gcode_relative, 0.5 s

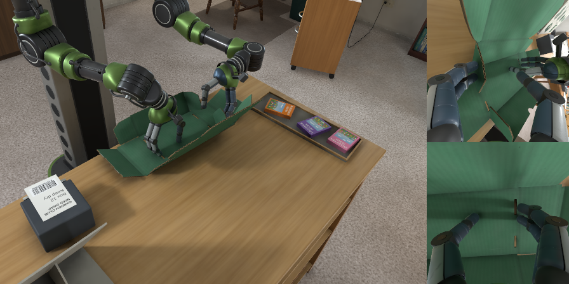R 538 -72 21, 21 -4 -98, -3 -100 3, 66, tips 0 -42 146, 12 41 146, -12 41 147. L 566 95 83, 28 -73 -62, -42 -68 60, 67, tips 0 42 145, 12 -41 147, -12 -43 147. Base. Camera 1101 -571 746, -45 57 -68, 73 68 9

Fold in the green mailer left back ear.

T1 G91 G1 X0.0 Y0.0 Z0.0 A0.0 B0.0 C0.0 S73.0
T2 G91 G1 X13.7 Y-46.6 Z-19.6 A0.0 B0.0 C0.0 S65.3
